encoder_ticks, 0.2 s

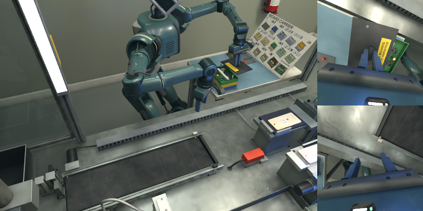R joints 111 69 -101 113 -80 96 51, 401 -323 159, 0 -1 -100, -14 -99 1, 60. L joints 104 45 -103 106 95 -75 -158, 477 169 116, 14 -10 -98, -60 -80 0, 13. Torso joints 345. Base. Camera 555 -1099 894, -31 65 -69, 90 43 -1
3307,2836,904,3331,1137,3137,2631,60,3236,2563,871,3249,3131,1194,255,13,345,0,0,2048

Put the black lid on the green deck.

3307,2836,904,3331,1137,3137,2631,60,3238,2553,878,3325,3124,1198,281,0,345,0,0,2048
